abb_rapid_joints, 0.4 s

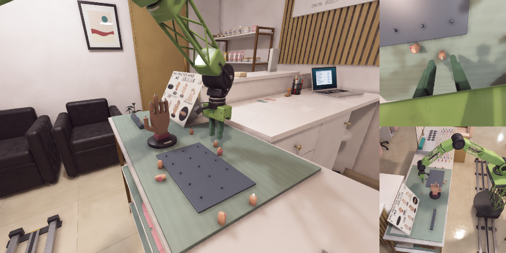R joints -4 55 76 0 49 10, 1026 67 56, 0 0 -100, 10 99 0, 33. Torso joints 690. Base. Camera 525 -340 362, 61 70 -37, 74 -67 -3
MoveAbsJ [-4.0,55.1,76.2,0.1,48.8,9.7], vmax, fine, tool0;
g_MoveTo 32.8;
Set_torso [690.3];
Set_base [0.0,0.0,0.0];

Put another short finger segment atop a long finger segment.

MoveAbsJ [-3.9,55.7,76.6,0.1,47.8,9.7], vmax, fine, tool0;
Set_base [-0.1,-0.2,0.0];
